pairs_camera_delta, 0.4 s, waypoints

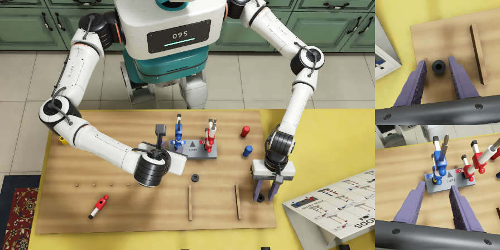R -50 70 943, 14 -12 98, 95 29 -9, 46. L 264 251 1066, -5 76 65, -100 -4 -4, 42. Base. Camera 1103, 5 -43 -90

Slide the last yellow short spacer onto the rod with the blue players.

R: position x=-149 y=+8 z=+34 rotation rx=-4.0 ry=-1.5 rz=+0.0 | L: position x=+0 y=+0 z=+1 | base forward=+0 left=+0 turn_left=+0.0
